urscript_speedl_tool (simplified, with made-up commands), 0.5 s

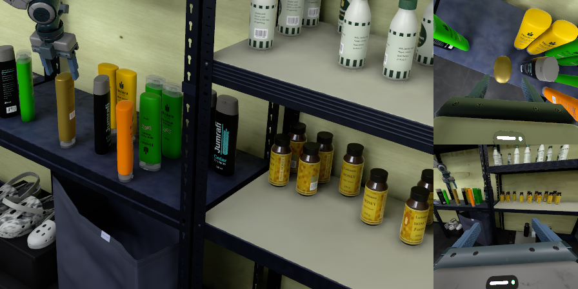R -135 737 749, 41 7 91, 91 -5 -40, 110. L -375 716 1793, 11 95 31, 94 0 -34, 67. Camera 945, 2 45 89, 100 -5 0

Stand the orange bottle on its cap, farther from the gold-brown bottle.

right: speedl(in_tool([0.000, 0.000, -0.001, 0.00, 0.00, 0.00]), a=5)
right: rq_move(0)
left: speedl(in_tool([-0.054, 0.179, -0.036, -0.33, -0.10, 1.06]), a=5)
left: rq_move(38)
